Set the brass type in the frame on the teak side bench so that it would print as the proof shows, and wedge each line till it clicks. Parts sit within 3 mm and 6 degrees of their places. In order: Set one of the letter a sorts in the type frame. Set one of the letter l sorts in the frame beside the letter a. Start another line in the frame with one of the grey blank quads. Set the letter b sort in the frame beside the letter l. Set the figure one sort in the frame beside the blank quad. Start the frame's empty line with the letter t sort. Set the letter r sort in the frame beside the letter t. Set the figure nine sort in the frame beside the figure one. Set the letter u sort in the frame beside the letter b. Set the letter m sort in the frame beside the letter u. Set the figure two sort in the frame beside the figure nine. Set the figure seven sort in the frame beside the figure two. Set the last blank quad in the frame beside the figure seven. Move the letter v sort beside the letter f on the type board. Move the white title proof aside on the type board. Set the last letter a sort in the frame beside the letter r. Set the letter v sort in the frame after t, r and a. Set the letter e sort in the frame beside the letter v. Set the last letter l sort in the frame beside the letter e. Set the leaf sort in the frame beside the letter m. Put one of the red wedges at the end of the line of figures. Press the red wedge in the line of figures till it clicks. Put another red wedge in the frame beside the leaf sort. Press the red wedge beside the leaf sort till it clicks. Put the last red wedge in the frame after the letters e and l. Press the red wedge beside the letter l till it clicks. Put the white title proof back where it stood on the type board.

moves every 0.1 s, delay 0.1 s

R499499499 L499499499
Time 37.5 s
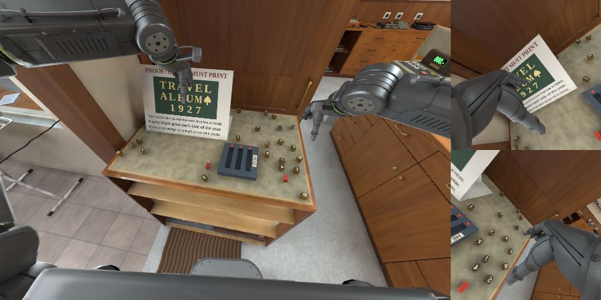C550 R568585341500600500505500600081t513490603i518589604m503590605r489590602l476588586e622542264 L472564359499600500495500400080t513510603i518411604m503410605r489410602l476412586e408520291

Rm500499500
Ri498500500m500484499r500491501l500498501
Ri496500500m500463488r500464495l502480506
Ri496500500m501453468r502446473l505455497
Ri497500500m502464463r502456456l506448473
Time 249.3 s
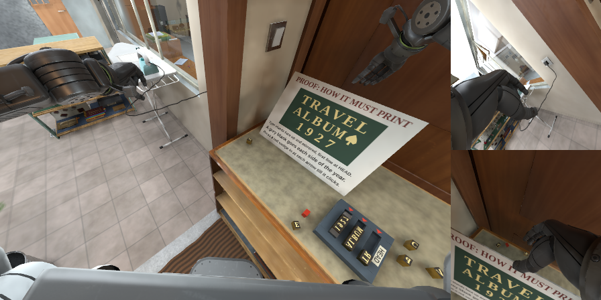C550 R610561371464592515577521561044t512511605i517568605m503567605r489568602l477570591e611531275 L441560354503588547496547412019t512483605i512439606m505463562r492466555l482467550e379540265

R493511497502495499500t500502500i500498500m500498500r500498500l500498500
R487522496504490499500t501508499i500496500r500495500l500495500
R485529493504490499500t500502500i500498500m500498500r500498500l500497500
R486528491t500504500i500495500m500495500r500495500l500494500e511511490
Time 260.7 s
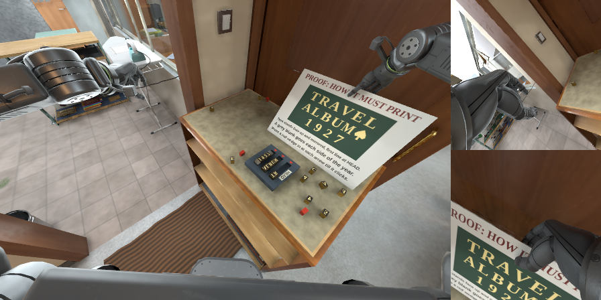C550 R616574374464592516574518565034t513513604i517561605m503558605r489560602l476561592e612535276 L441560354503588547496547412019t512483605i512439606m505463562r492466555l482467550e379540265

Rt500501501r501505500l501505500
Rm500503500
Ri500501500
R500498500
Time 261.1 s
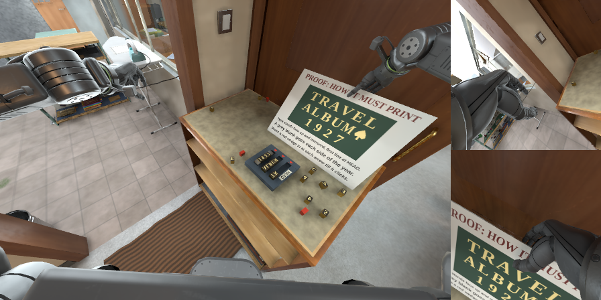C550 R616574374464592516574518565039t513513605i517564605m503565605r490565602l477566592e613535276 L441560354503588547496547412019t512483605i512439606m505463562r492466555l482467550e379540265

R504490502
R508480506
R515467511
R518459514
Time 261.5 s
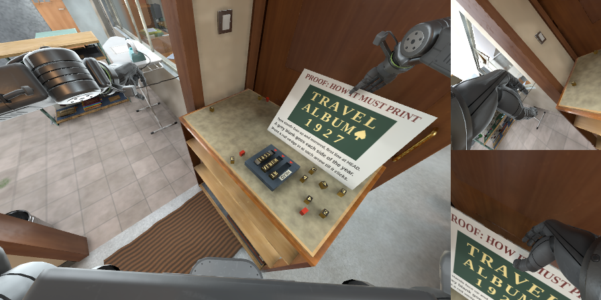C550 R618569377464592516574518565039t513514605i517565605m503565605r490565602l477566592e610534279 L441560354503588547496547412019t512483605i512439606m505463562r492466555l482467550e379540265

R515467511
hold
R502492501
hold
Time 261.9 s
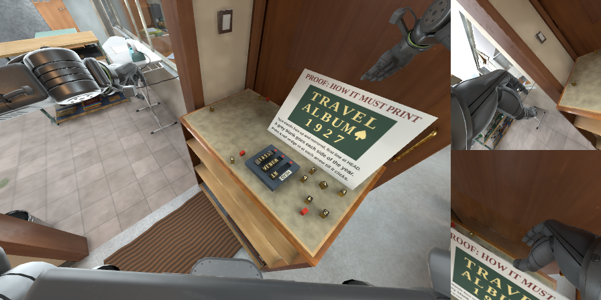C550 R622561379464592515574518565039t513514605i517565605m503565605r490565602l477566592e604532284 L441560354503588547496547412019t512483605i512439606m505463562r492466555l482467550e379540264

hold
hold
Ri500501500m500499500
Rt499495500i499507501m500492497r500495498l500499500
Rt500486501i498516501m501479483r501481489l502487497
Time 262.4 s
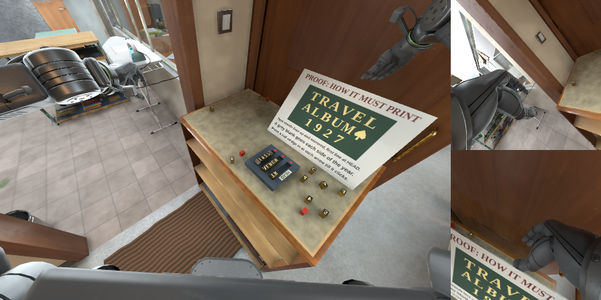C550 R622561380464592516574518565039t513513605i517567606m503563604r490564602l477566592e603532285 L441560354503588547496547412019t512483605i512439606m505463562r492466555l482467550e379540265

Rt500479499i496521499m502474467r501471473l505471485
Rt500481498i496517497m502483467r502475461l505468467
Rm501492478r501488468l502481463
Rm500498489r501497483l500494476
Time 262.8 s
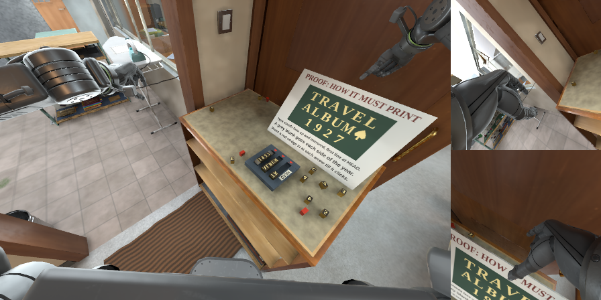C550 R622561380464592516574518565059t512491604i513587605m505538569r491534564l482532562e603532285 L441560354503588547496547412019t512483605i512439606m505463562r492466555l482467550e379540265

Rm500499494l500501489
Rr500500498
Rr500501496
Rl501500499
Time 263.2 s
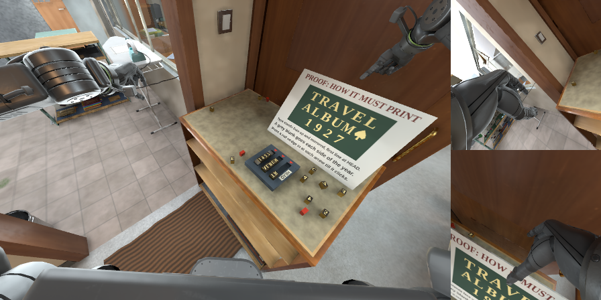C550 R622561380464592516574518565059t512490603i513586605m505537563r492534557l482533551e603532285 L441560354503588547496547412019t512483605i512439606m505463562r492466555l482467550e379540265

Rr500500498
R501496499500501499500t500505501i500494500
R503491500499502498500t500510501i500488500
R503489500499502497500t500514501i500488500
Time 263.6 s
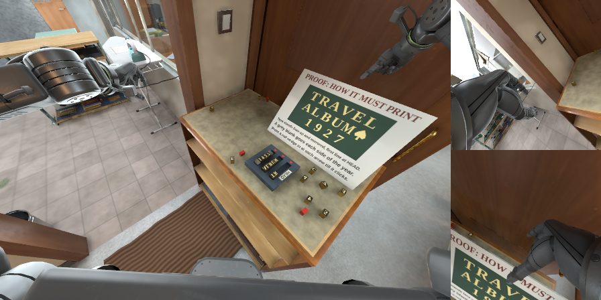C550 R622560380465592516575518564051t513494604i513580605m505537563r492534556l482532550e602532285 L441560354503588547496547412019t512483605i512439606m505463562r492466555l482467550e379540265

Rt500513500i500489500
R500496498500501499500t500511500i500487500
R500498498t500512500i500488500
Rt500502500i500499500
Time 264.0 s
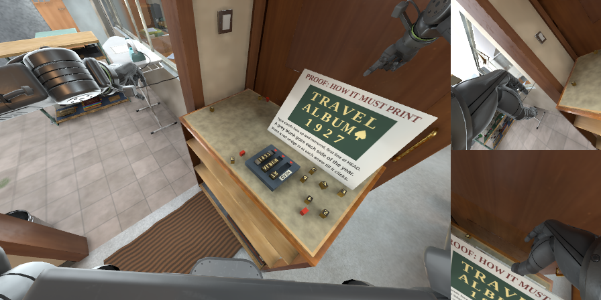C550 R623558380467593515576517563029t512510605i513564605m505537563r492534556l482532550e601531286 L441560354503588547496547412019t512483605i512439606m505463562r492466555l482467550e379540265

Rt500507500i500496500m500500499r500500499l500500499
Rt500501500i500498500r500500499l500501500
Rt500503500i500496500r500500501
Ri500499500r500500501 B503503500
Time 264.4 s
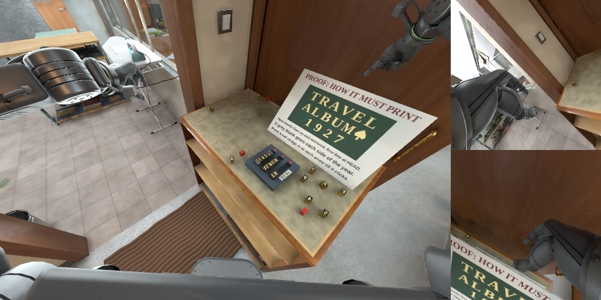C550 R623558380467593516576517563023t513514605i513562605m505536562r492534555l482533550e601531287 L441560354503588547496547412019t512483605i512439606m505463562r492466555l482467550e379540265

Rt500506499i500494499r500500499l500500499 B509507500
Rt500502500i500499500m500500501r500500499l500499500 B516513500
Rt500503500i500497500 B522519500
Ri500502500r500500501 B528524500
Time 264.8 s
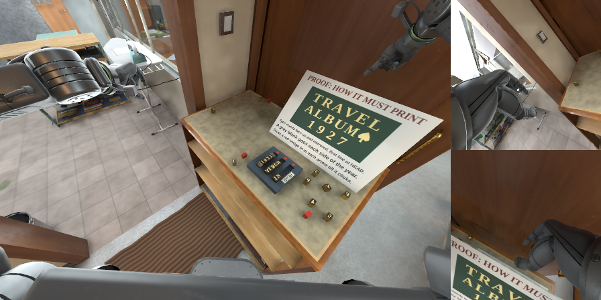C550 R623558381466593516576517563019t513517604i513559605m505536562r492534555l482533550e599532288 L440560355502588547496547412019t512483605i512439606m505463562r492466555l482467550e378540266

Rt500501500 B534528500
Ri500502500 B539533501
B544537501
B548540500
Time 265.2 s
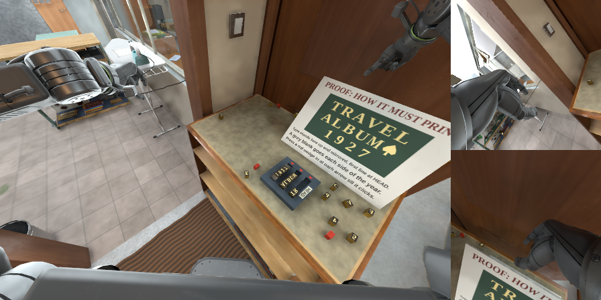C550 R623558380467593516576517563018t513518604i513561605m505536563r492534556l482532550e600531288 L441560355502588547496547412019t512483605i512439606m505463562r492466555l482467550e379540265

B551542500
B553544500
B555546501
B556547501
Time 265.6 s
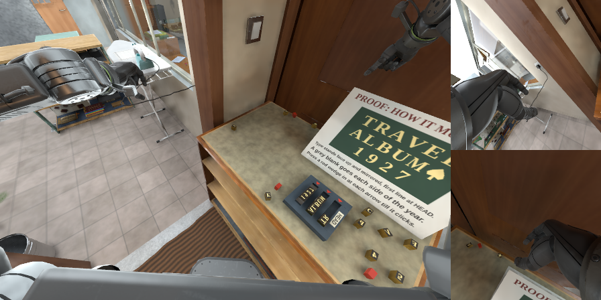C550 R623558380467593516576517563019t513518604i513561605m505536563r492534556l482532550e600531287 L441560354503588547496547412019t512483605i512439606m505463562r492466555l482467550e379540265

B556547500
B555546500
B554545500
B551543501
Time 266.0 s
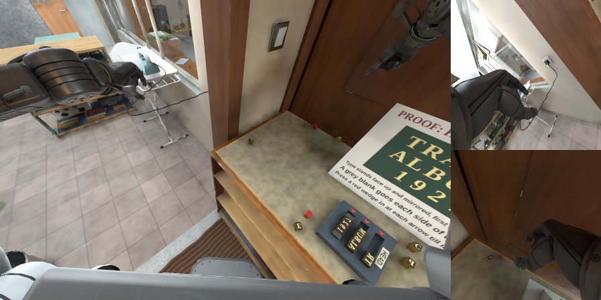C550 R623558380467593516576517563019t513518604i513561605m505536563r492534556l482532550e601531286 L441560354503588547496547412019t512483605i512439606m505463562r492466555l482467550e379540264

B548541500
B545538500
B541534500
B535529501
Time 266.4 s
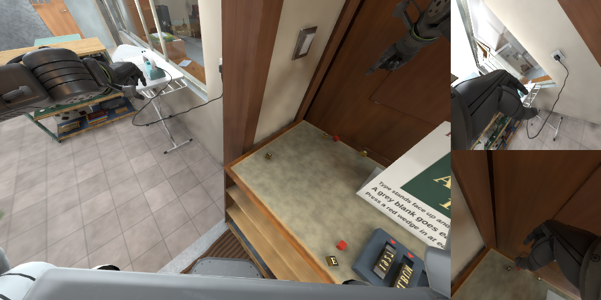C550 R623558380467593516576517563019t513518604i513561605m505536563r492534556l482532550e601531286 L441560354503588547496547412019t512483605i512439606m505463562r492466555l482467550e380540264

B529525500
B524520500
B518515500
B511509500
